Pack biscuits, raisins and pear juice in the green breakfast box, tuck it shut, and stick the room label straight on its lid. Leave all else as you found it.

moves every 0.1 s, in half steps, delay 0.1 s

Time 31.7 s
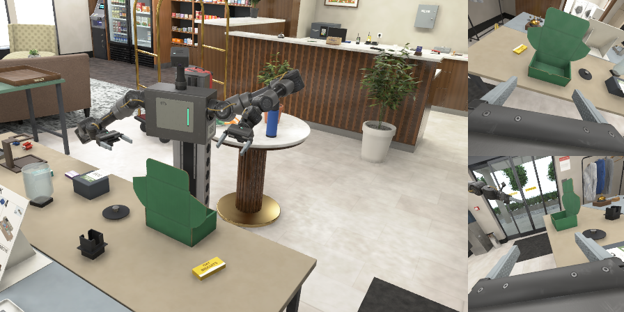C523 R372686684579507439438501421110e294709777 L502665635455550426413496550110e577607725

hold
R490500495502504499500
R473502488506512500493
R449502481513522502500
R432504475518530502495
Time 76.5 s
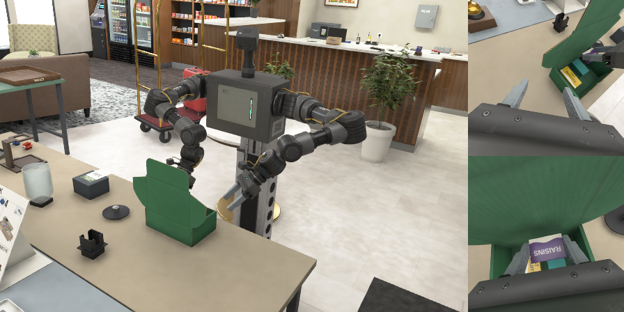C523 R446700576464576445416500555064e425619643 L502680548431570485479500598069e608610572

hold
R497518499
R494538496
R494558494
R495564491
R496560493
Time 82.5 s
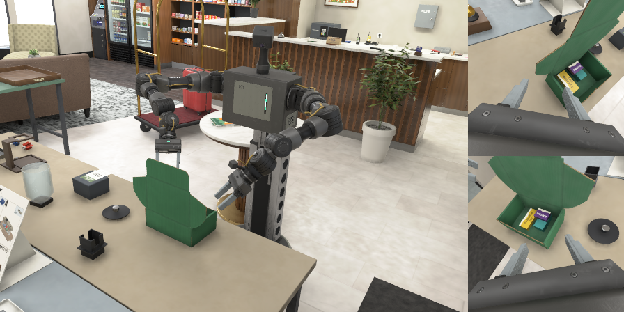C523 R434683615509571430401500488074e397618716 L492680547431571486480500598069e588613594

R421486430500492500500
R427488434500492500500
R432488439498492501500
R447492455498494501500
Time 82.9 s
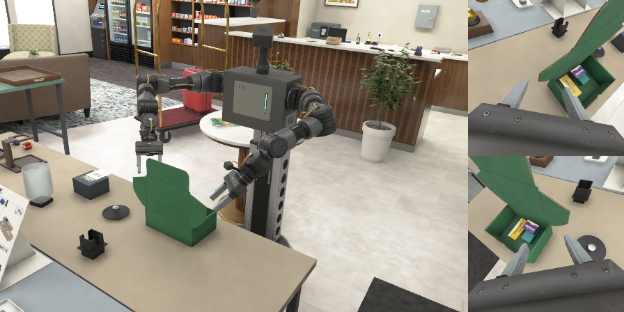C523 R417680600514571430402500481071e401618710 L490680545431571485479500598069e587613594

R462496471500496500500
R480496486
hold
hold
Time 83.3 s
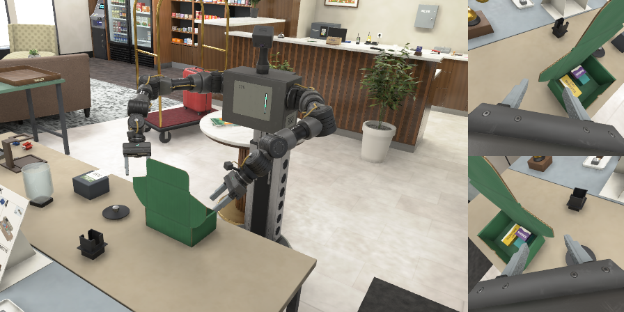C523 R412680596515571431402501479071e403618706 L490680545431571485479500598069e587613594

R500500500
hold
hold
R506516485 L484516497
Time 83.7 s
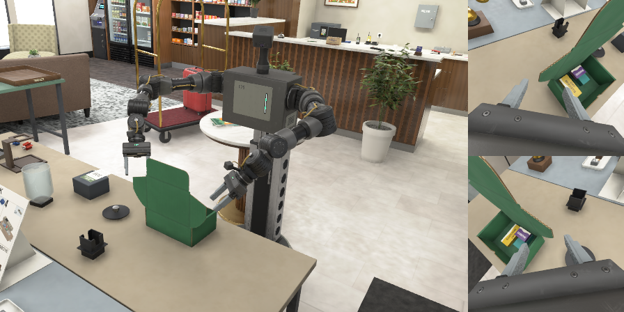C523 R412680596515571431402501479071e403618706 L490680545431571485479500598069e587613594

R509532470 L468532494
R512548454 L453548493
R508552449500500500484 L452554489500500500486
R510546456 L457546491
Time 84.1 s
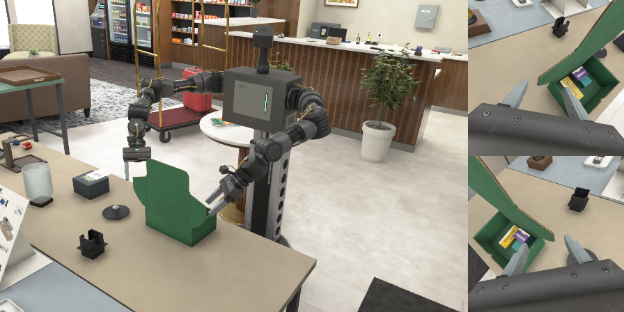C523 R414688589515571431402501479071e410624698 L482688544431571485480500598069e577619594

R508532468499500503500 L468532494
R505516484 L482514498
L494506500
hold
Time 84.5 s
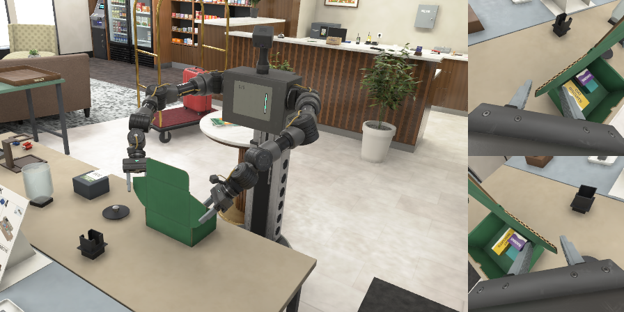C523 R415692584515571431402500479055e414627693 L478692543431570485480500598055e571623596

R500498500500500500484 L500500500500500500484
hold
R500498500
hold
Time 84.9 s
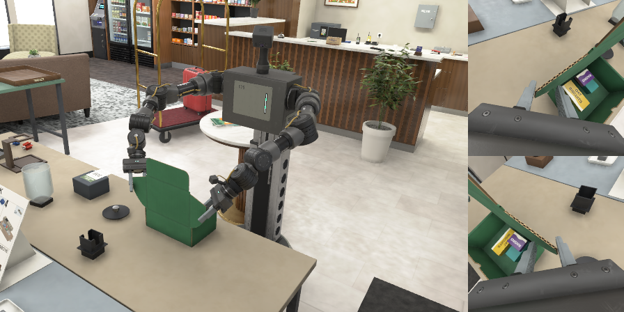C523 R415692584515571431402500479039e414627693 L478692543431570485480500598039e571623596

R499500504500502500489 L501498504500498500489
R505500513502510499500 L510500509501490497500
R512502523504520501492 L515500520501480496491
R520502529504526501500 L519500530501474496500e535474492
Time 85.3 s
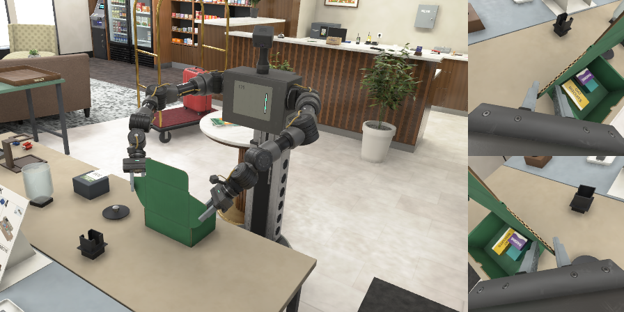C523 R415692586512571431401500483023e412626695 L479692544432571483476500597023e574622595

R522500528504528501493 L518500534501472496494
R527500524504532501500 L512500534502470495500
R526502521506536500494 L507502533502466495494
R532502514506538500500 L499500534502462495500
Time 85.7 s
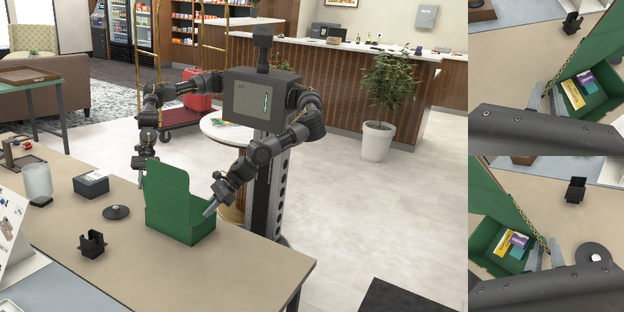C523 R421692591497574432400500505012e410625697 L482692551440574470455500589012e578618594

R530502509506538500497 L496502533502460495497
R533500504504540501500 L489500531502460495500
R530500500504540499495 L486500528502460495495
R530500494502540499500e555496452 L483500525503460497495
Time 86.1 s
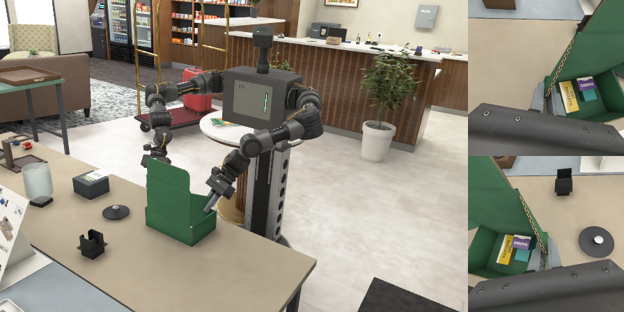C523 R427692592482576437404500528006e416625691 L480692557450576458436500577007e572617595

R520500495503542501500 L487500517501458497500
R520500491503542501500 L487500513499458498500
R518500492500538500500 L485500512499460498500
R513500494500526500500 L490500508499472498500
